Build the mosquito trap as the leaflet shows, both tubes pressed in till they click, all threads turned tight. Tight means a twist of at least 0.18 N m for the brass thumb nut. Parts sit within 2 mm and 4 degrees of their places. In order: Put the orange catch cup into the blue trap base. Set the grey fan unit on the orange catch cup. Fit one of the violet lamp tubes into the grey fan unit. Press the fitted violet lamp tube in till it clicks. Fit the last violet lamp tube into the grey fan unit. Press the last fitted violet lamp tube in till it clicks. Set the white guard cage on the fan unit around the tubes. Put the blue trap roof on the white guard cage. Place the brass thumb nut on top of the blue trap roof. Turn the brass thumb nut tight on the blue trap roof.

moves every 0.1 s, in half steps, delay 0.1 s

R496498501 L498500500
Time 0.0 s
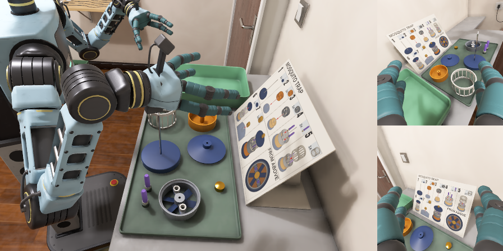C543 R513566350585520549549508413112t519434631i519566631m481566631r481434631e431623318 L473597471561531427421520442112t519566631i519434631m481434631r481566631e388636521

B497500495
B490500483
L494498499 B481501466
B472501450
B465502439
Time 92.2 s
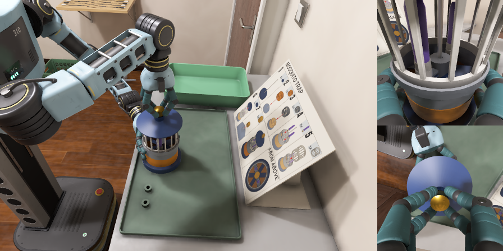C543 R484613386500600500593500536007t518490632i519513631m481512631r481487632e430575334 L483653387556520419418500443106t519561631i519439631m481440632r481559632e405638491

R500500500500630500500i500494499
R500500500500650500500t500505498i500497498m500495498r500505498
R497500500500656500500t500510497i500495497m500490496r500510496
R497498500500656500500m500490496
R497498500500658500500t500507498i500494497
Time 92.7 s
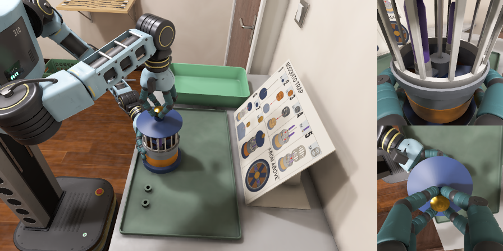C543 R484613386500600500593500464000t519492631i519509631m481511631r481489631e430575334 L483653387556520419418500443106t519561631i519439631m481440632r481559632e405638491

R497498500499658498500
R497498500499658498500
R497498500499658498500
R497498500500658500500
R497498500500658500500
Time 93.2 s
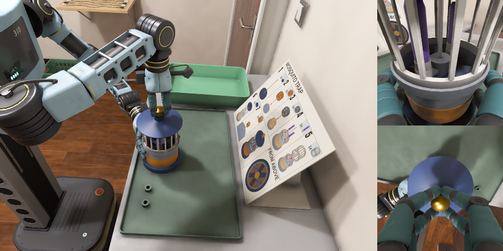C543 R484613386500600500510500401000t519495631i519509630m481511631r481490631e430575334 L483653387556520419418500443106t519561631i519439631m481440632r481559632e405638491

R497498500500658500500
R497498500500658500500
R498498501500658500500
R498498501500658500500
R497498502500658500500
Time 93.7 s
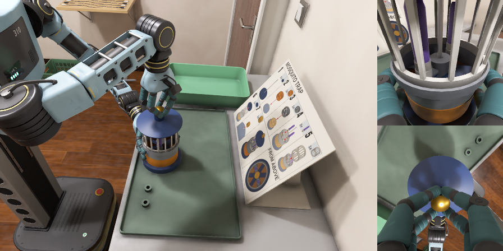C543 R484613386500600500416500446000t519495631i519508630m481510631r481490631e430575334 L483653387556520419418500443106t519561631i519439631m481440632r481559632e405638492

R497498502500658500500
R498498501498658501500
R498498501498658501500
R498498501498658501500
R498498501499658498500
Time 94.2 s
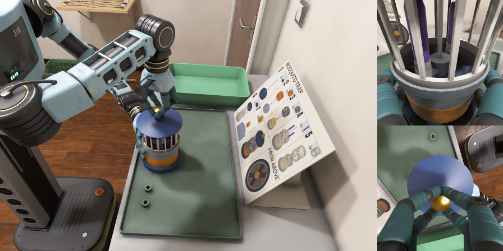C543 R484613386500600500414500551000t519495631i519509630m481510631r481491630e430575334 L483653387556520419418500443106t519561631i519439631m481440632r481559632e405638492

R498498501499658498500 Lt501485503i499527504m499531503r499470503
R498498501500658500500t499503498i500495498m500493497r500506498
R498498501500658500500t499496499i500501499m500499498r500500499
R498498501500632500500t499489501i500508501m500506500r500493501
R498498501500584500500t499488501i500510501m500508500r500491500
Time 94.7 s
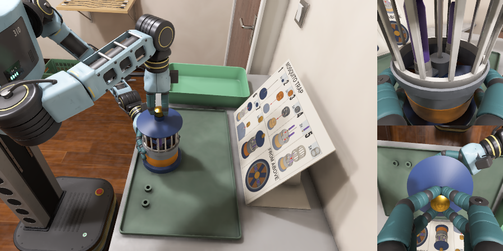C543 R484613386500600500506500600000t519494630i519509630m481510631r481490631e430575334 L483653387556520419418500443106t519561631i519439631m481440632r481559632e405638491

Rt499489501i500510501m500508501r500491501
R497500500500514500500t500494500m500505500
Rt500498500i500502500m500502500r500498500
hold
Rt500501500
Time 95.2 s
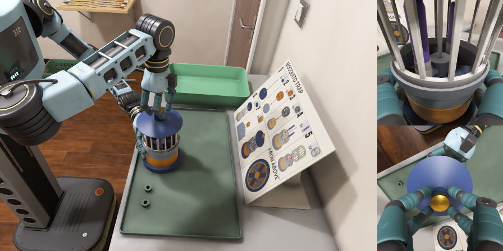C543 R484613386500600500542500591022t518480631i519519631m481519631r481481631e430575334 L483653387556520419418500443106t519561631i519439631m481440632r481559632e405638491

R499498498500492500500
R499498498500450500500
R497498500500404500500
R498498501500368500500
R498500501500350500500
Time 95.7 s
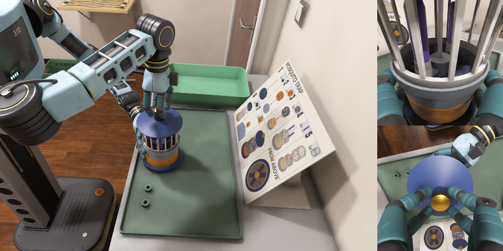C543 R484613386500600500512500599021t518481631i519519631m481519631r481481631e430575334 L483653387556520419418500443106t519561631i519439631m481440632r481559632e405638491

R498500501500344500500
R497500500500342500500
R497498500500342500500
R497498500500342500500
R498498501500342500500
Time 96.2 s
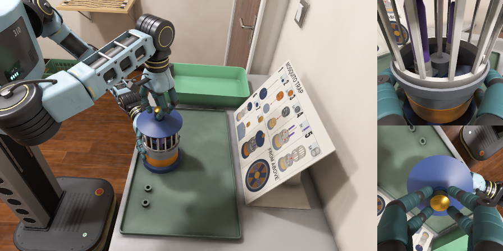C543 R484613386500600500418500557021t518481631i519519631m481519631r481481631e430575334 L483653387556520419418500443106t519561631i519439631m481440632r481559632e405638491

R498498501500344500500
R500498500500344500500
R499500498500342500500
R499500498500342500500
R497500500500342500500
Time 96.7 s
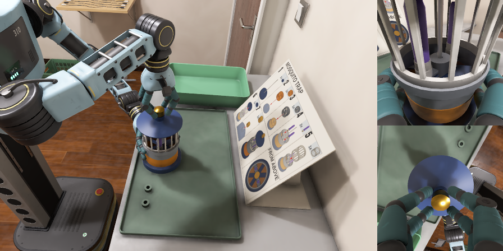C543 R484613386500600500412500453021t518481631i519519631m481519631r481481631e430575334 L483653387556520419418500443106t519561631i519439631m481440632r481559632e405638491

R497498500500342500500
R498498501500342500500
R498498501500342500500
R498498501500342500500
R497500500500342500500
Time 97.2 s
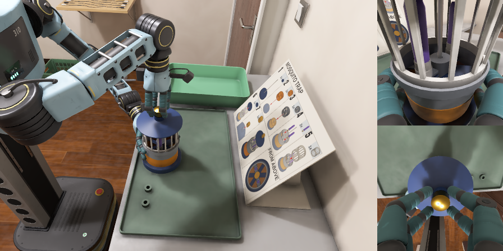C543 R484613386500600499502499400021t518481631i519519631m481519631r481481631e430575334 L483653387556520419418500443106t519561631i519439631m481440632r481559632e405638491

R497500500501342502500 Lt500486503r500469503
R499500498501342502500
R500498500501342502500t500505500i500495500m500495500r500505500
R498498501502342499500
R497498500502344499500t500505500i500495500r500505500
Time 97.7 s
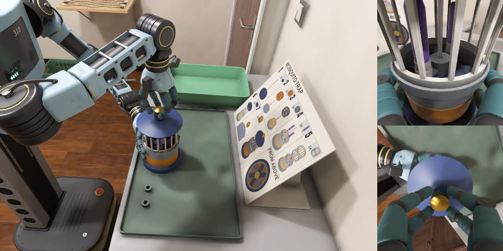C543 R484613386500600500590500456017t518484631i519517631m481517631r481483631e430575334 L483653387556520419418500443106t519561631i519439631m481440632r481559632e405638491

R497500500500344500500t500505500i500495500m500495500r500505500
R499500498500358500500t500505500i500495500m500495500r500505500
R498500501500440500500t500505500i500495500m500495500r500505500
R498500501500534500500t500500499i500495500m500500501r500500499
R498500501500608500500t500502499i500498499m500498499r500503499
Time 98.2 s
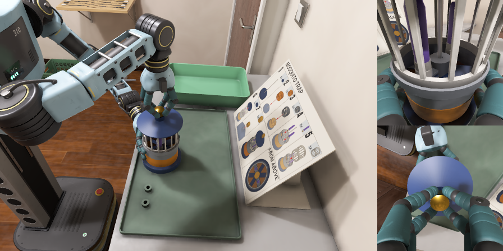C543 R484613386500600500593500538004t519490632i519511631m481511631r481488632e430575334 L483653387556520419418500443106t519561631i519439631m481440632r481559632e405638491

R498500501500642500500t500505498i500495497m500493497r500507497
R497498500500654500500t500507498i500494497m500491496r500509497
R497498500500656500500i500493497
R497498500500658500500
R498498501500658500500
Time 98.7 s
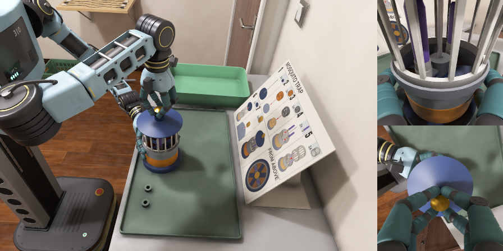C543 R484613386500600500583500445000t519493630i519509630m481510631r481490631e430575334 L483653387556520419418500443106t519561631i519439631m481440632r481559632e405638491

R498498501500658500500
R498498501500658500500
R498498501500658500500
R498498501500658500500
R498498501500658500500
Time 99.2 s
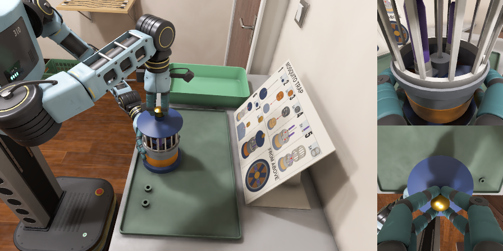C543 R484613386500600500488500401000t519493630i519509630m481510631r481490631e430575334 L483653387556520419418500443106t519561631i519439631m481440632r481559632e405638492

R498498501500658500500
R498498501500658500500
R498498501498658501500
R498498501498658501500
R498498501498658501500
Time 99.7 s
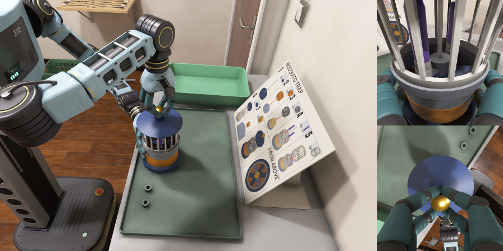C543 R484613386500600500406500466000t519493630i519509630m481510631r481490631e430575334 L483653387556520419418500443106t519561631i519439631m481440632r481559632e405638492

R498498501500658500500
R498498501500658500500e501492502
R498498501500658500500
R498498501500658500500 Lt499486503m500532503
R498498501500658500500
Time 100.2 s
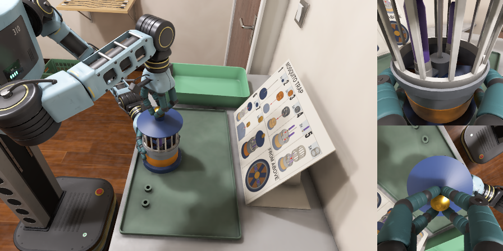C543 R484613386500600500427500568000t519493630i519509630m481510631r481490631e430575334 L483653387556520420418500443106t519561631i519439631m481440632r481559632e405637491

R498498501500658500500m500493497
R498498501500658500500t499500499i500498498m500496498r500503498
R498498501500650500500t499493500i500505500m500503500r500496500
R499498498500608500500t499490501i500510501m500508501r500492501
R499498498500562500500t500490501i500510501m500509500r500492500
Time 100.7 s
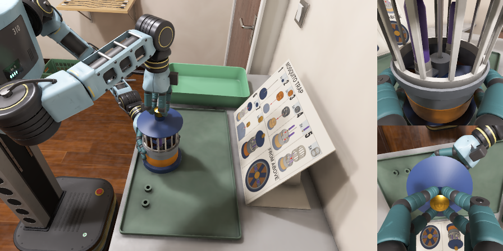C543 R484613386501600500525500597005t519489630i519510630m481512631r481488631e430574334 L483653387556520419418500443106t518561631i519439631m481440632r481559632e405637491

Rt500492501i500508501r500492500
Rt500497500i500503500m500503500r500496500
Rr500499500
Rt500501500
R497500500500472500500
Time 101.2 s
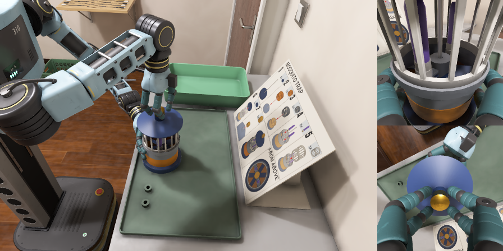C543 R484613386501600500542500591022t519481631i519519631m481519631r481481631e430574334 L483653387556520420418500443106t518561631i519439631m481440632r481559632e405637491

R497500500500426500500
R498500501500382500500
R498500501500358500500
R498498501500348500500
R497498500500344500500
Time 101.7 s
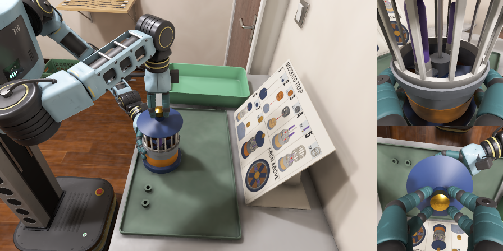C543 R484613386500600500481500598021t519481631i519519631m481519631r481481631e430575334 L483653387556520420418500443106t518561631i519439631m481440632r481559632e405637491

R497498500500342500500
R497500500500342500500
R498500501500342500500
R498500501500342500500
R498500501500342500500
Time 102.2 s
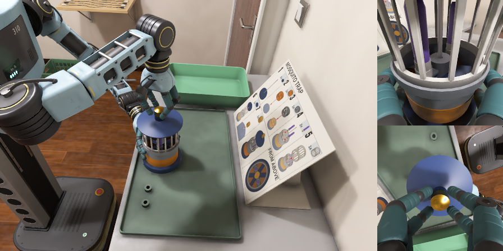C543 R484613386500600500404500528021t519481631i519519631m481519631r481481631e430574334 L483653387556520420418500443106t518561631i519439631m481440632r481559632e405637491

R497498500502342499500
R499498498502342499500
R499498498502342499500
R499500498500342500500
R498500501500342500500
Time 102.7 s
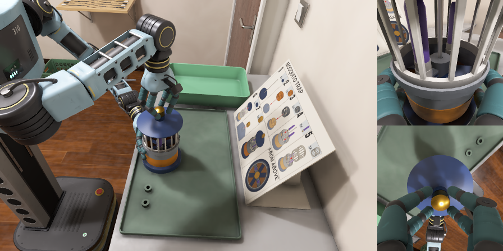C543 R484613386500600500432500427021t519481631i519519631m481519631r481481631e430574334 L483653387556520420418500443106t518561631i519439631m481440632r481559632e405637491

R498500501500342500500
R498498501502344499500
R497498500502344499500
R497498500502342499500
R497500500500342500500
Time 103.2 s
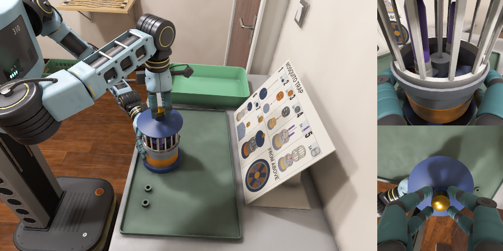C543 R484613386500600500534500406021t519481631i519519631m481519631r481481631e430574334 L483653387556520419418500443106t518561631i519439631m481440632r481559632e405637491

R497500500500342500500
R497500500500342500500t500506500i500496500m500495500r500505500
R500500500500342500500
R500500500500342500500t500506500i500496500m500495500
R500500500500342500500t500506500i500496500m500495500r500505500
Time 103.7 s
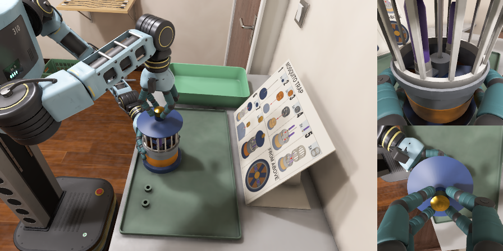C543 R484613386500600500599500488013t519486631i519516631m481515631r481485631e430574334 L483653387556520420418500443106t518561631i519439631m481440632r481559632e405637491

R497498500500396500500t500506500i500496500m500495500r500505500
R497498500500488500500t500506500i500496500m500495500r500502500
R497498500500576500500t500506500i500496500m500497500r500499500
R499500498500628500500i500496500m500500499
R500500500500650500500i500496500m500500499
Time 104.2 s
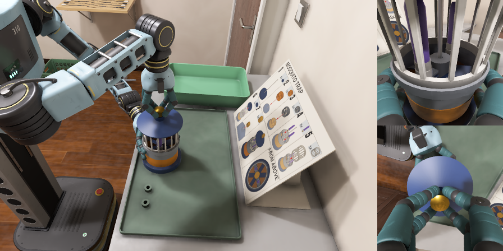C543 R484613386500600500599500517002t519493632i519511631m481512632r481486631e430574334 L483653387556520419418500443106t518561631i519439631m481440632r481559632e405637491

R499500498500656500500t500504498i500499499m500496498r500503499 Lt501486503i500526504m500533503r500468503
R497500500500658500500t499506497i500495498m500490497r500509497
R497500500500658500500t499507496i500493497m500488496r500510496
R497498500500658500500
R497498500500658500500i500494497
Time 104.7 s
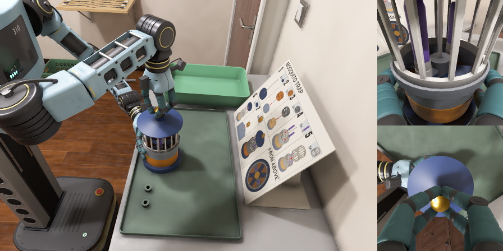C543 R484613386500600500561500421000t519495631i519508630m481511631r481489630e430575334 L483653387556520419418500443106t519561631i519439631m481440632r481559632e405637491

R497498500500658500500
R498498501500658500500
R498498501500658500500
R498498501500658500500
R497498502498658501500
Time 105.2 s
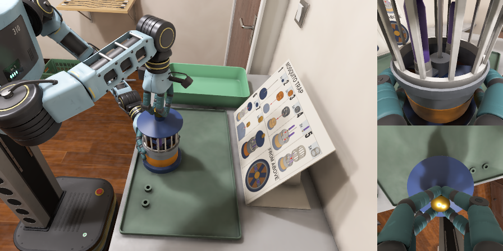C543 R484613386500600500457500410000t519496631i519509630m481511631r481489630e430575334 L483653387556520420418500443106t519561631i519439631m481441632r481559632e405637491

R497498502498658501500
R497498502498658501500
R497498502499658498500
R497498502499658498500
R498498501500658500500
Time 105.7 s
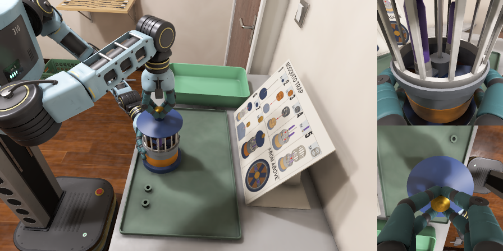C543 R484613386500600500400500498000t519496631i519509630m481510631r481489630e430575334 L483653387556520420418500443106t519561631i519439631m481440632r481559632e405637492

R500498503500658500500
R500498503500658500500
R500498503500658500500
R500498503500658500500 L497502500500500500500
R500498503500658500500t499504498i500495498m500493497r500505498
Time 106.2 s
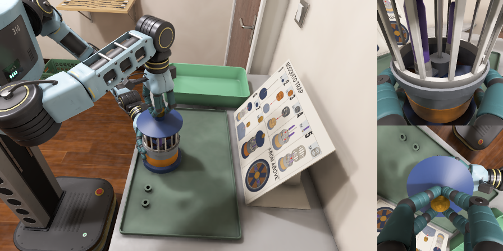C543 R484614386500600500453500588000t519495631i519509630m481510631r481489630e430575334 L483653387556520420418500443106t519561631i519439631m481440632r481559632e405637491

R498498501500658500500t499497500i500501500m500499499r500500499
R500498500500632500500t499489500i500508501m500506500r500494501
R500498500500584500500t499487500i500510501m500508500r500493501
Rt500488500i500510501m500508500r500492501
R497498500500514500500t500493500i500506500m500505500r500495501
